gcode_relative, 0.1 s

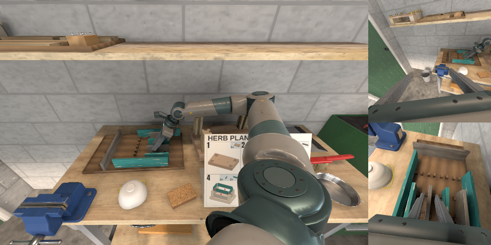R 598 -377 945, 38 37 -85, 70 -71 0, 34. L 332 328 1397, 76 -34 -55, -42 -91 -2, 128. Base. Head -49 35. Camera 111 -66 1491, 54 -61 -57, -75 -66 0

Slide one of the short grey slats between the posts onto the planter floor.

T1 G91 G1 X0.0 Y0.0 Z-0.5
